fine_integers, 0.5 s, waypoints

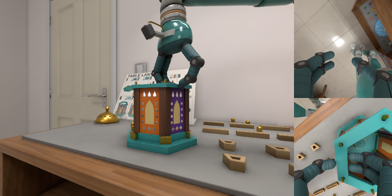R 425 -223 144, -2 -3 -100, 98 18 -3, 22, tips 0 -21 129, 12 18 131, -12 18 131. L 327 324 235, 0 0 -100, 0 -100 0, 35, tips 0 27 145, 12 -25 146, -12 -25 146. Base. Head -25 0. Camera 180 -37 122, 91 -42 0, -42 -91 0
42542,-22349,14432,20125,24079,-597,2222,0,-2137,12902,1152,1797,13055,-1152,1794,13072,32676,32358,23496,31414,11,2,3518,0,2682,14532,1152,-2546,14632,-1151,-2546,14632,0,0,0,-4296,-2

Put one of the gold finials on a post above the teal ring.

42550,-22356,14427,20128,24073,-588,3987,0,-2871,12991,1152,2827,13055,-1152,2824,13072,32701,32302,23517,31416,9,8,3574,0,2748,14532,1151,-2597,14615,-1152,-2597,14615,-7,46,-4,-4196,3
